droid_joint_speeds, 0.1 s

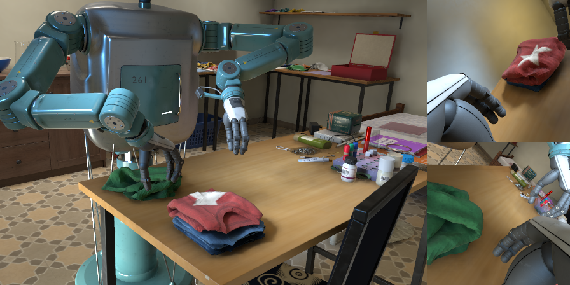R joints 60 37 -56 89 96 -78 -66, 471 -126 80, -2 7 -100, -26 96 7, 53, tips 15 12 125, 21 80 125, 4 82 125. L joints 104 40 -118 135 26 -70 98, 448 106 124, 14 -4 -99, -95 27 -14, 40, tips 15 -19 124, 21 -74 125, 4 -75 125. Torso joints 253. Base. Camera 1288 -515 440, -80 53 -28, 54 84 4

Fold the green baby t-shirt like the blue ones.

[-0.07, 0.26, 0.16, 0.25, 0.20, -0.02, 0.02, 0.48, 0.000, 0.026, 0.000, 0.000, -0.020, -0.001, 0.000, 0.000, 0.000, 0.00, 0.00, 0.00, 0.00, 0.00, -0.01, 0.00, 0.58, 0.000, 0.000, 0.000, 0.000, 0.000, 0.000, 0.000, 0.000, 0.000, 0.000, 0.000, 0.000, 0.00]
